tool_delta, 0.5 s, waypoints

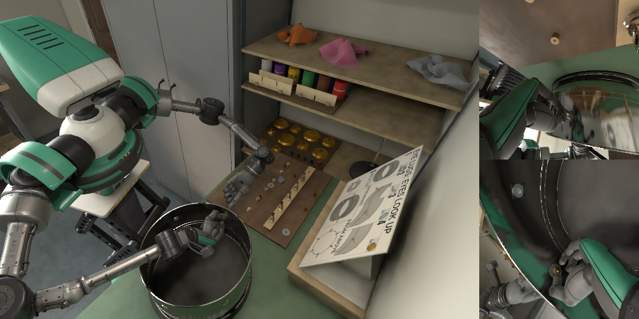R -57 721 502, 45 0 89, 23 97 -12, 10, tips 17 29 106, 17 65 108, 6 43 74, -10 40 65, -22 39 59. L -33 719 541, -47 1 -88, 44 -86 -24, 0, tips 15 -39 124, 16 -53 125, 7 -45 62, -10 -43 56, -22 -42 51. Base. Camera 833, 0 68 73, 100 0 0

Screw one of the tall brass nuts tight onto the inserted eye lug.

R500501500499500458500t500500500i500500500m500501500r500500501l500500500 L499502500500499429500t503487496i502512495m500501501r500501500l500500500 B500500500
